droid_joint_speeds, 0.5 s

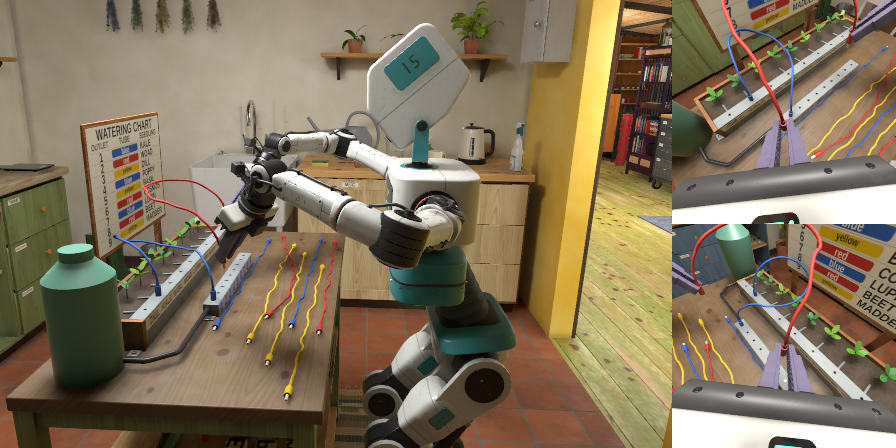R joints 112 41 -99 97 101 -48 16, 586 -56 191, 46 54 -70, 69 -72 -10, 12. L joints 115 70 -97 108 105 -63 4, 528 251 180, 48 -42 -77, -59 -81 8, 12. Torso joints 235. Base. Camera 242 1375 570, 3 -96 -27, -100 -4 1

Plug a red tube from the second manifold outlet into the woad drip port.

[-0.16, -0.43, -0.24, -0.10, -0.72, 0.42, 0.81, 1.00, -0.16, -0.26, -0.30, 0.37, -0.84, 0.54, 0.99, 1.00, 0.000, 0.000, 0.000, 0.000]
